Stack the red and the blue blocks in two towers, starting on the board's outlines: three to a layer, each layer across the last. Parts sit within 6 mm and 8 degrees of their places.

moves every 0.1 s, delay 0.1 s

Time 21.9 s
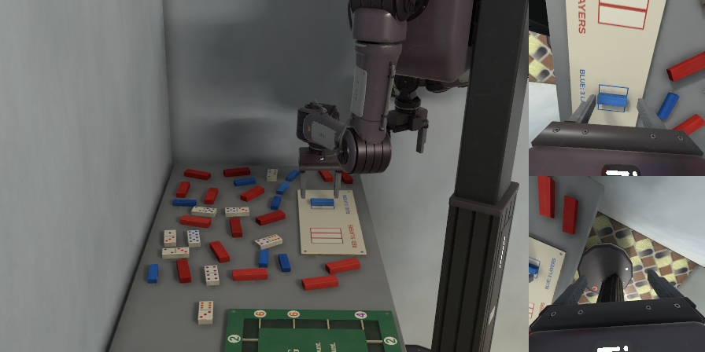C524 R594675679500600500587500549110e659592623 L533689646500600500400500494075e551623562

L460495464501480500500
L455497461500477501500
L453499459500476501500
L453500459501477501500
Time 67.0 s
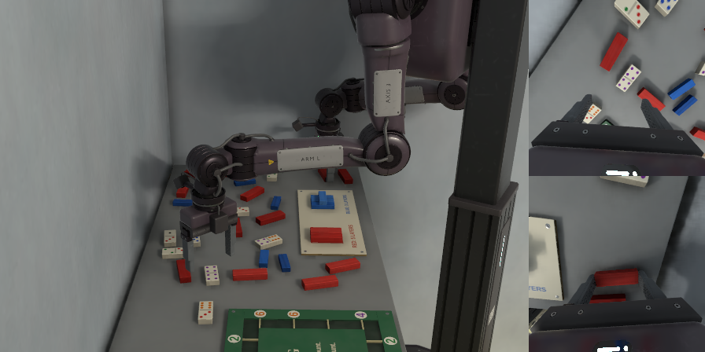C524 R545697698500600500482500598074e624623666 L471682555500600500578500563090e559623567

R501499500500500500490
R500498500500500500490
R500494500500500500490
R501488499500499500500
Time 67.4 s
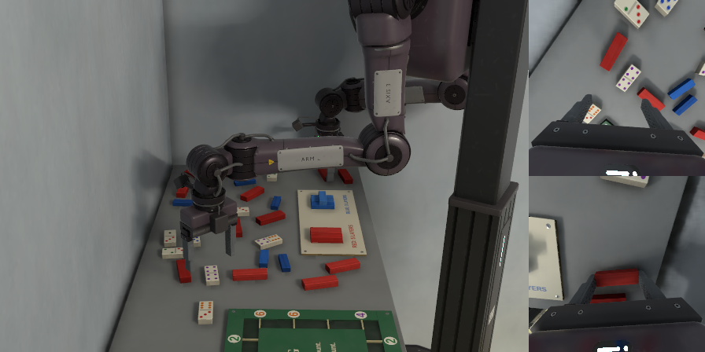C524 R544697698500600500482500598074e624623667 L471682555500600500578500563090e559623567

R501479493500497500500
R500473485500493500500
R499478470500486500500
R497488456500479500500
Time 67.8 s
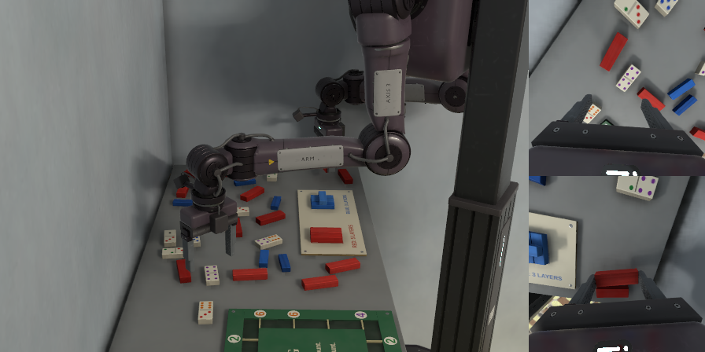C524 R544687690500600500470500596074e624623659 L471682554500600500578500563090e559623567

R496495446500474500500
R496499440500471500500
R496500437500470500500
R495500436499470500500
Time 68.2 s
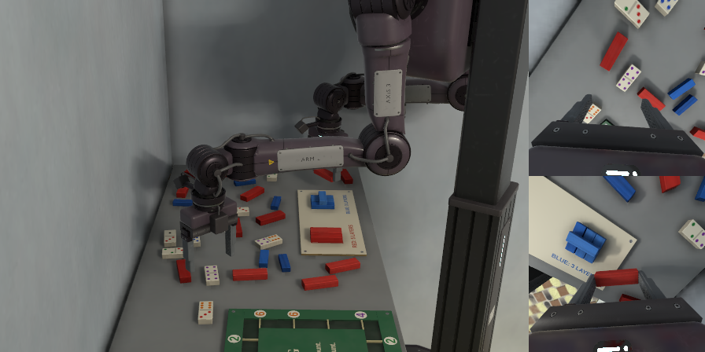C524 R541685664500600501433499574074e627622664 L471682554500600500578500563090e559623567

R495500436499470500500
R495500436499470500500
R495503437499470500500
R496505439499471500500
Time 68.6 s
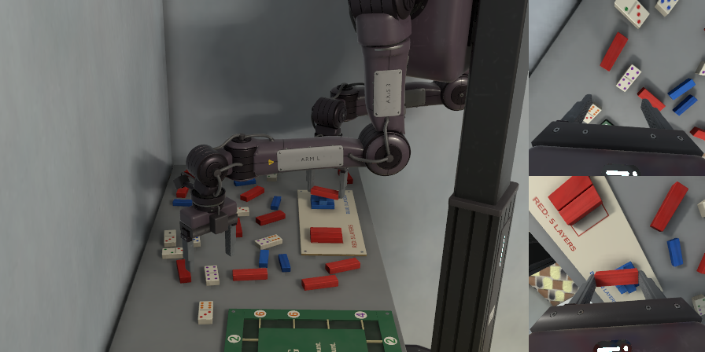C524 R539686636500600500407500536074e618623666 L471682554500600500578500563090e559623567

R497507447499475500500
R497508458499480500500
R498506474499487501500
R500502488500494501500
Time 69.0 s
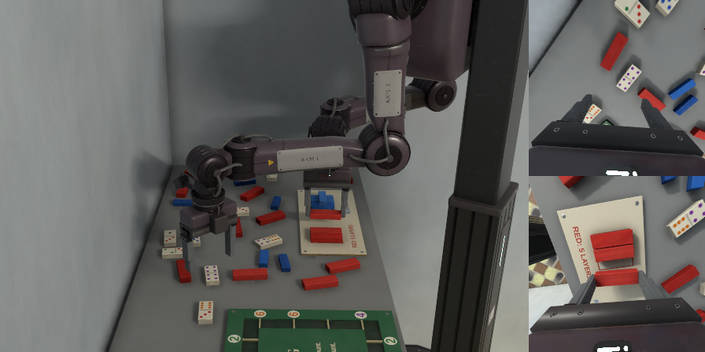C524 R537689618500600500400500507074e608623666 L471682554500600500578500563090e559623567

R501500496500498500500
hold
hold
hold
R501503501
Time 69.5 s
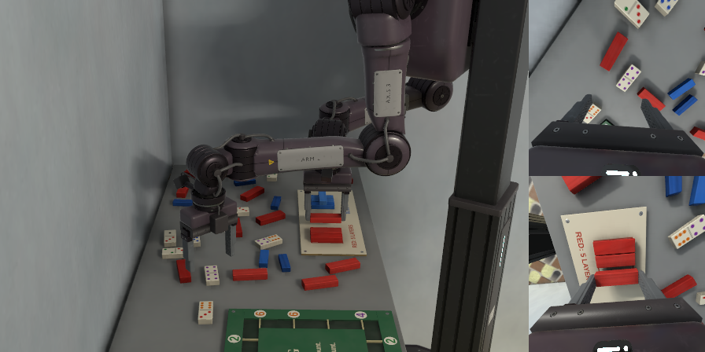C524 R537690616500600500400500503074e605623665 L471682554500600500578500563090e560623567

R501507501
R501509501
R501509500
R501509499
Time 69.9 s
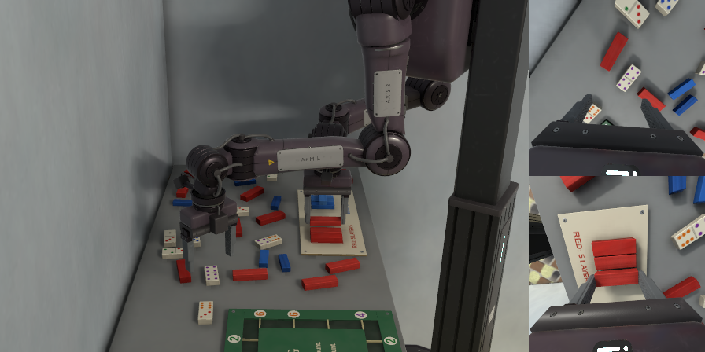C524 R537692616500600500400500503074e604623667 L471682554500600500578500563090e560623567

R501507498
R501504499
R502502499499500500516
hold
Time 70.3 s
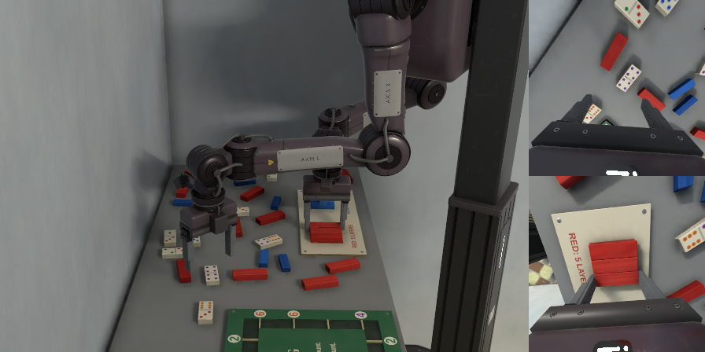C524 R537696615500600500400500503074e602623668 L471682554500600500578500563090e560623567

hold
hold
hold
hold
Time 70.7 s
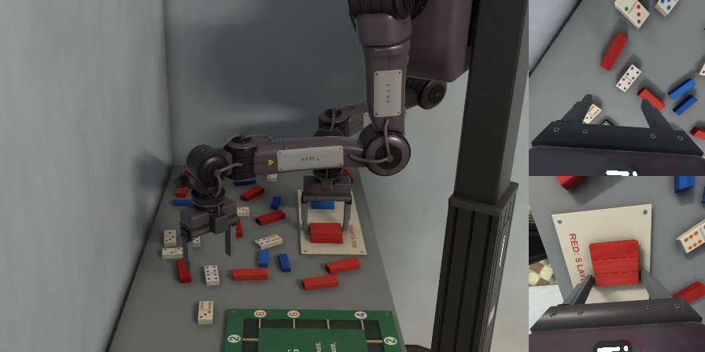C524 R537696615500600499400500503090e602623668 L471682554500600500578500563090e560623567

hold
R501496501
R501492502
R502485505500503500500
R504481512500507501500
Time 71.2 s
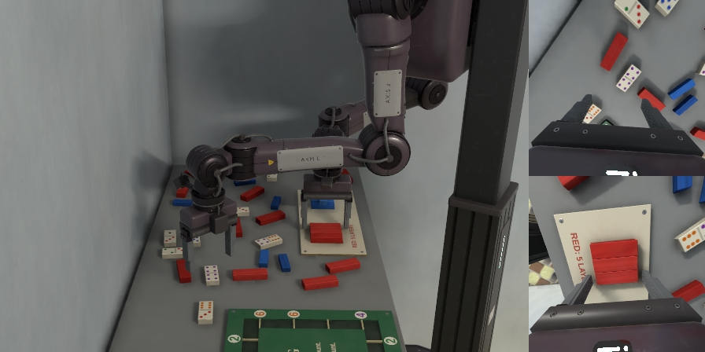C524 R537694616500600499400500504090e605623667 L471682554500600500578500563090e560623567

R508484526500513500500
R511488540501519500500
R514493549501524500500
R515497554500527500500
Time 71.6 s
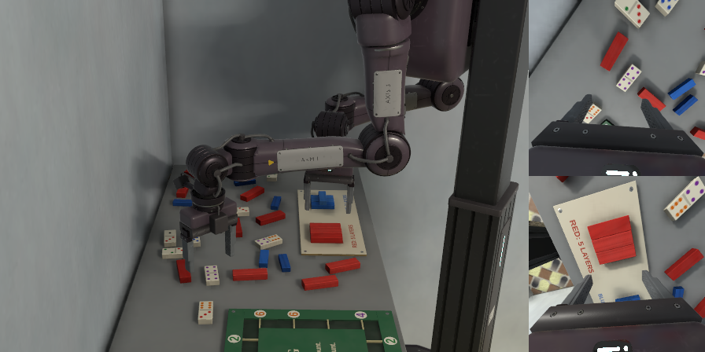C524 R540687627500600500403500523090e615623667 L471682554500600500578500563090e560623567

R516499556500529500500
R516500556500529500500
R515501556500528500500
R515503556501528500500
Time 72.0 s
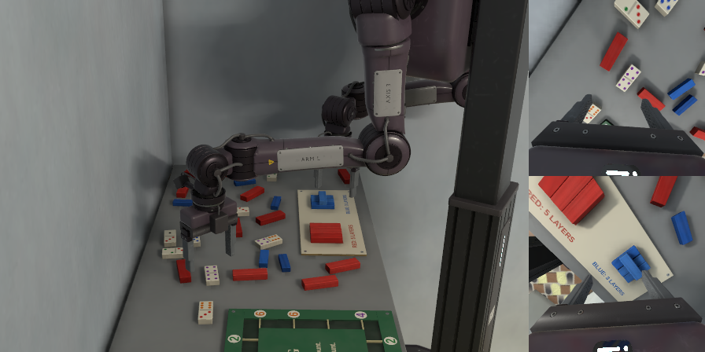C524 R547687651500600499422500562090e631621667 L471682554500600500578500563090e559623567

R515504556501528500500
R515505556501528500500
R515505553500527500500
R514505548500525500500
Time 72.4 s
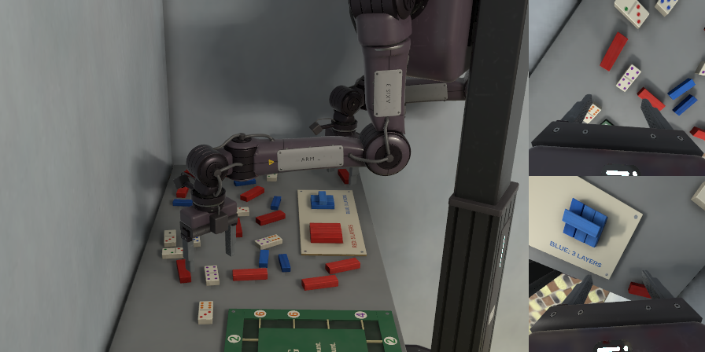C524 R554689679500600500460500592090e637619658 L471682554500600500578500563090e559623567

R511504536501518500500e493502497
R506502524501512500500
R503501512
R501500503500502500500
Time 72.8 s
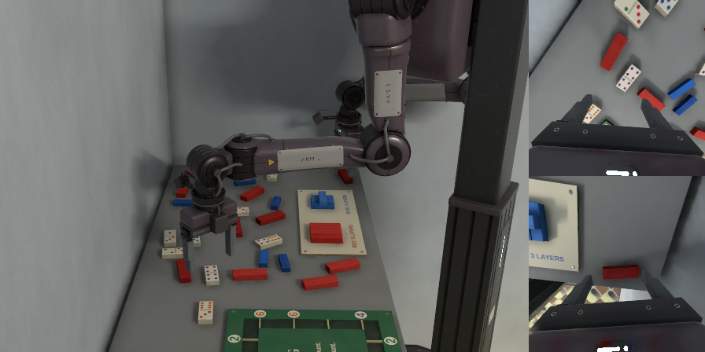C524 R558690693500600500485500599090e635620657 L471682555500600500578500563090e559623567

hold
hold
R501499500
hold
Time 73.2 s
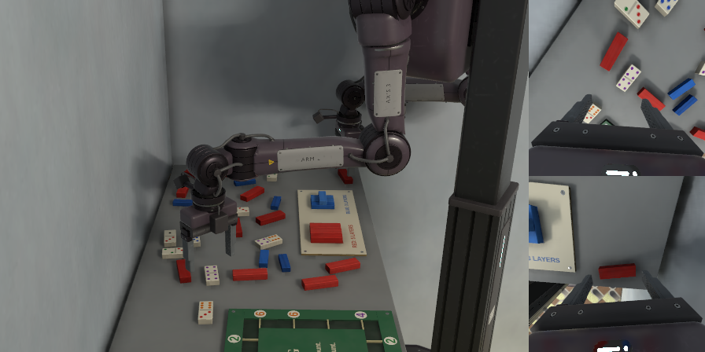C524 R558690694500600500485500599090e634620657 L471682554500600500578500563090e559623567

R501500500
R500503500
R500507500501499500500
R501510500
R501512500
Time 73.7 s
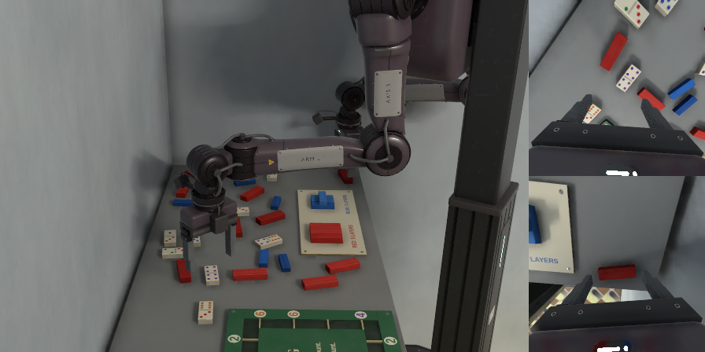C524 R558693694500600501484499599090e636620660 L471682554500600500578500563090e559623567

R500511500
R501508500500500500483
R501505499
R501502499500500500460
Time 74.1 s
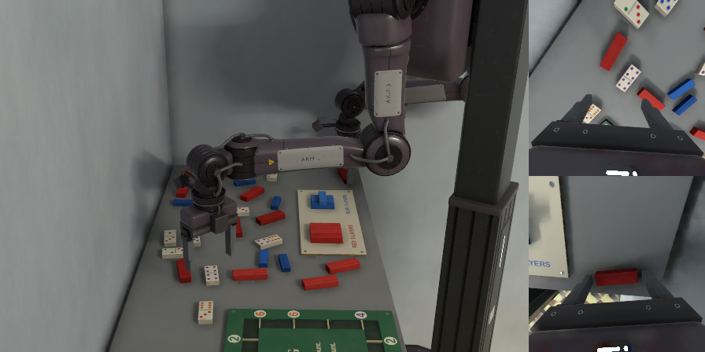C524 R558697694500600501484500599090e637620664 L471682555500600500578500563090e559623567

R501500500500500501460
R501500500500500501460
R501500500500500500460
R501499500500500500490
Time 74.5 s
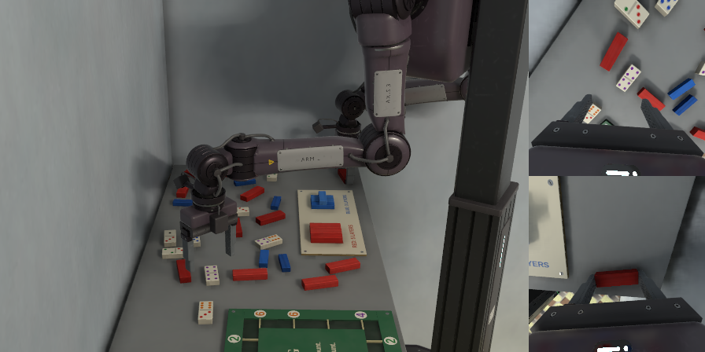C524 R558697694500600501484499599074e637620664 L471682554500600500578500563090e559623567

R500495500500500500490
R500489499500500500490
R500479494
R498473486500501500500
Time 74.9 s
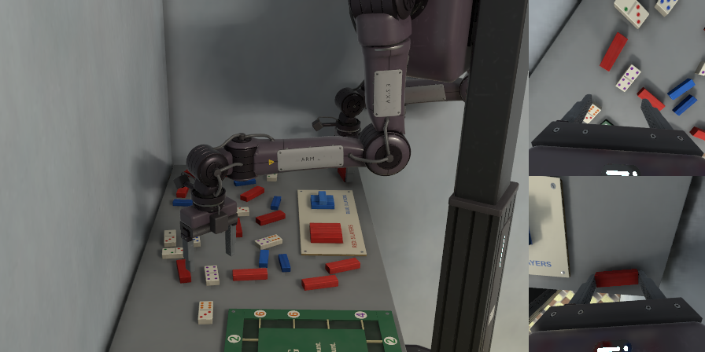C524 R558694694500600500484500599074e636620659 L471682555500600500578500563090e559623567

R495478473500502500500
R492487461500502500500
R488494452500503500500
R487498446499504500500
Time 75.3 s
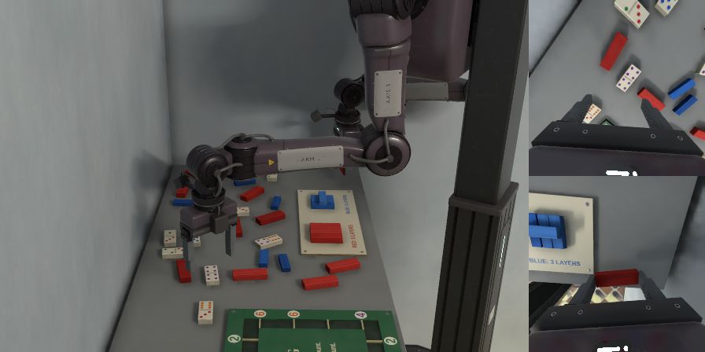C524 R555686680500600501487499599074e638619658 L471682554500600500578500563090e559623567

R487500444499503500500
R487500443500503500500
R488500443500504500500
R488500443499504500500
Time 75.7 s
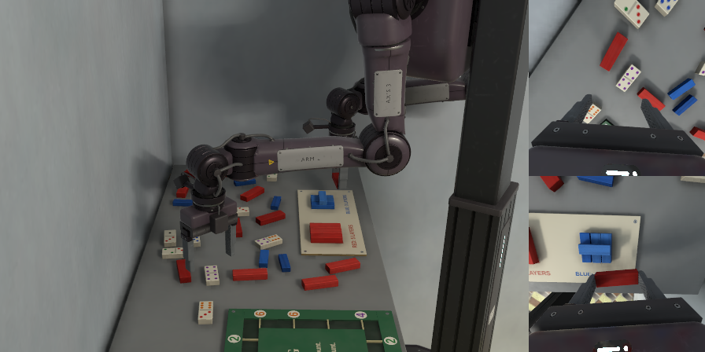C524 R548686655500600501493499600074e634620667 L471682555500600500578500563090e559623567

R487500443499503501500
R487500443499503501500
R487502443499503500500
R488504445499503500500
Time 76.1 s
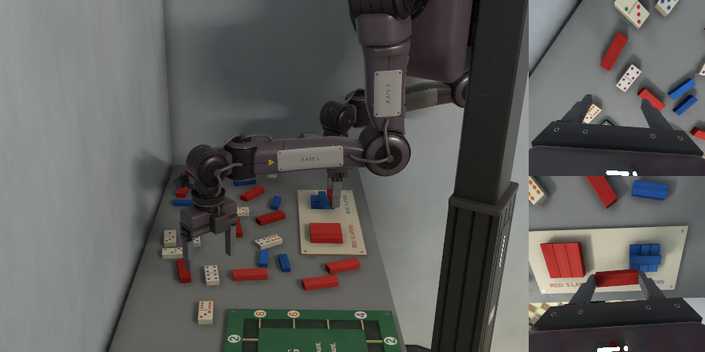C524 R542686630500600501499499600074e620623667 L471682554500600500578500563090e559623567

R490504453500503501500
R492504463499502501500
R496503477499501500500
R499501489
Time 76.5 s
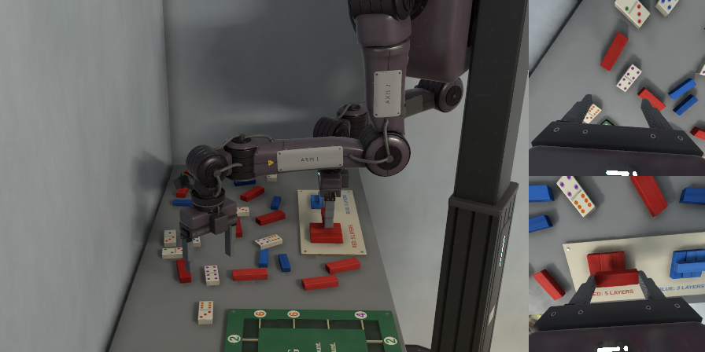C524 R537688610500600500503500600074e609624662 L471682554500600500578500563090e560623567

R500500496
hold
hold
R502502500
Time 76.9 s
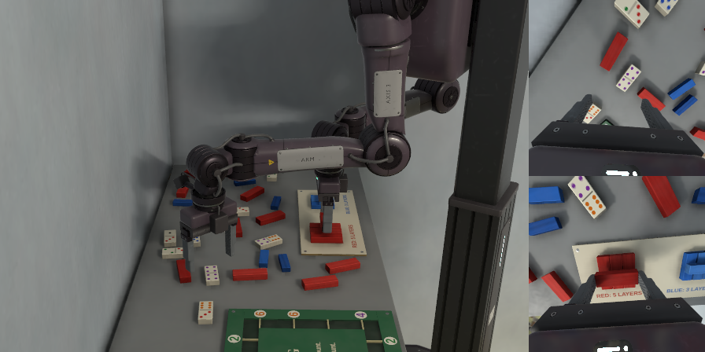C524 R536689609500600500503500600074e609624661 L471682554500600500578500563090e560623567

R502505500
R501507501
R501507501
R501504500
